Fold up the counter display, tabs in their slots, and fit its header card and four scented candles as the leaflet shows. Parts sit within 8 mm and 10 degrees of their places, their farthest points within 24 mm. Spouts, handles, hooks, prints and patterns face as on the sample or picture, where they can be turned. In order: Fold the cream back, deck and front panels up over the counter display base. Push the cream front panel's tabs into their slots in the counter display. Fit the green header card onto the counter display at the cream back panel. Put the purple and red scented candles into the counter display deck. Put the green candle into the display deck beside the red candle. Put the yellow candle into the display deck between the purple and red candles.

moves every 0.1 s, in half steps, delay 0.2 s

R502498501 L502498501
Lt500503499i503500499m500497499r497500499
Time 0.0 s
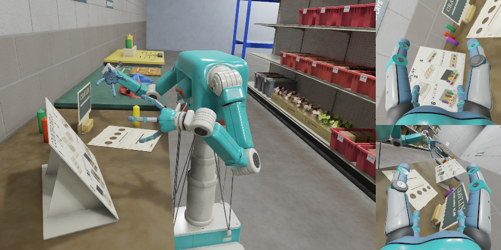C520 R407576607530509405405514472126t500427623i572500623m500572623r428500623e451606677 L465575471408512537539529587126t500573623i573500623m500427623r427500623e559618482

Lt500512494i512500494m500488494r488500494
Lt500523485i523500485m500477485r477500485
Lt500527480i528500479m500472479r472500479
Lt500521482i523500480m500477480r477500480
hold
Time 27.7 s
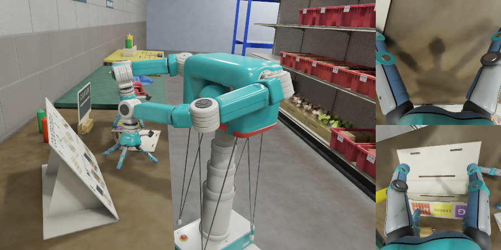C520 R447603540516597516424523439126t500427623i573500623m500591612r431500625e421558601 L449628492497600491598501481126t500605599i605500599m500396600r396500600e516569469

R549534496512502484500m500455514
R541534501512506484500m500460510
R540516498505508487500
R540504496501506494500m500489501 L502526492476494502500
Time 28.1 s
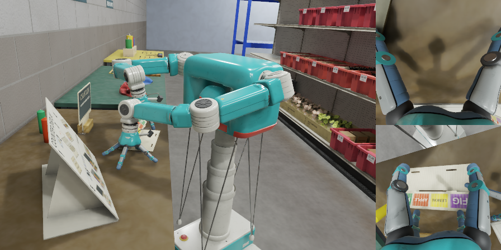C520 R459604538517597518423524441123t500428623i573500623m500564626r428500624e422557595 L448628493497600491598501483126t500605599i605500598m500396600r396500600e516569470

R533504496499504497500m500514498 L502528492
R528506496497504498500m500526495
R527508497497504498500m500527494 L502528492
R522508499m500519495
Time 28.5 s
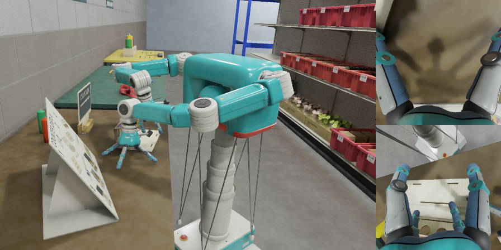C520 R467607537522596518421528445103t500428623i573500623m500545629r427500623e423560593 L448628493497599490599501484126t500605599i605500599m500396600r396500600e515569470

R517506499
R510502499
R503500499
hold
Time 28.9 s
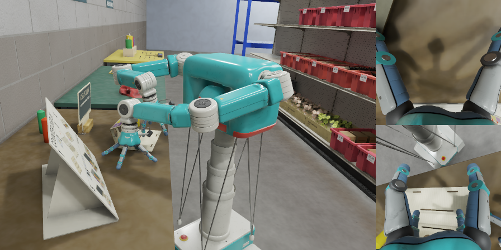C520 R473609537523596516420528446126t500427623i573500623m500571624r427500623e424562591 L448628493497599490599501484126t500605599i605500599m500396600r396500600e515569470

hold
Li482500517
hold
R497500498
hold
R496500500
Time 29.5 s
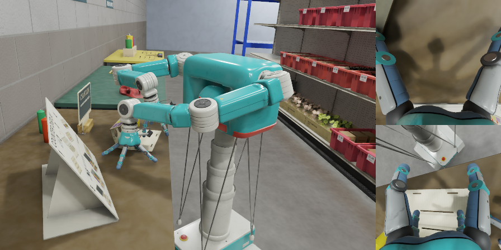C520 R473609537523596516420528446126t500427623i573500623m500573624r427500623e424562591 L448628493497599490599501484126t500605599i605500599m500396600r396500600e515569470

hold
hold
R498500499
R497494501496500502500
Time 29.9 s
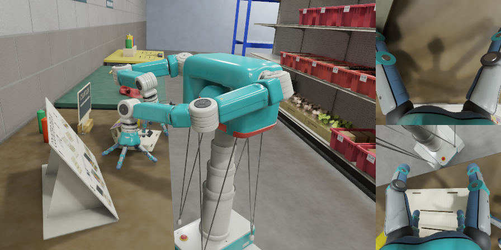C520 R473609537523596516420528446126t500427623i573500623m500573624r427500623e424562591 L448628493497600490599501484126t500605599i605500599m500396600r396500600e515569470

R498484503491496507500
R496474507484490511500
R494470510480488514500
R484470511483488513500
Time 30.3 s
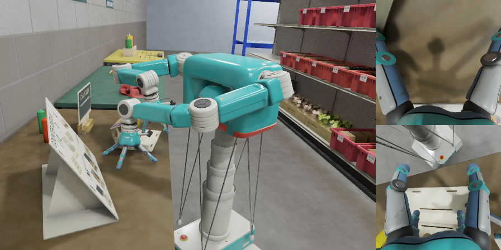C520 R473607537519597512421522443126t500427623i573500623m500573624r427500623e423561591 L448628493497600490599501484126t500605599i605500599m500396600r396500600e515569470

R466472510487490511500
R444480508490494508500
R426492507 Li482500518
R414500507
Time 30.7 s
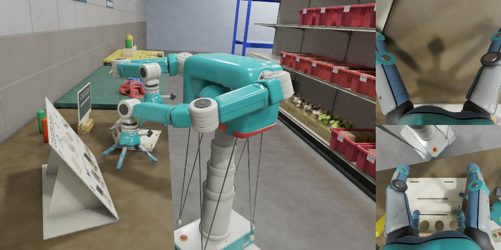C520 R467601539509600500424507435126t500427623i573500623m500573624r427500623e421556597 L448628493497600490599501484126t500605599i605500599m500396600r396500600e515569470

R413504506
R430516505501498494500
R456534504504496486500 Li481500518
R476544502505496484500m500500499
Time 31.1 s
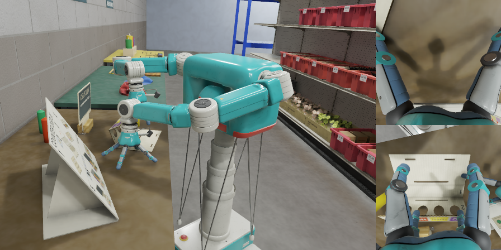C520 R450601541509600500424507435126t500427623i573500623m500573624r427500623e420554608 L448628493497599490599501484126t500605599i606500598m500396600r396500600e515569470

R491542499505498487500
R503530499503498490500 Li480500519
R513512498
R517502499501500498500
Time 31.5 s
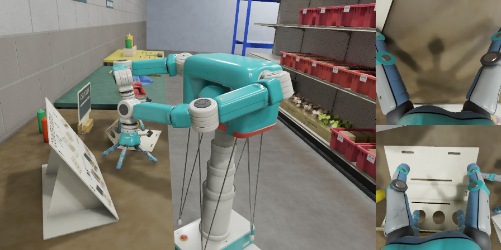C520 R446610541520598503427517433126t500427623i573500623m500572623r427500623e420560610 L448628493497599490599501484126t500605599i606500598m500396600r396500600e515569470

R515500498
R514496497504500500500
R513490494512502500500
R511484493518504497500 Li479500519
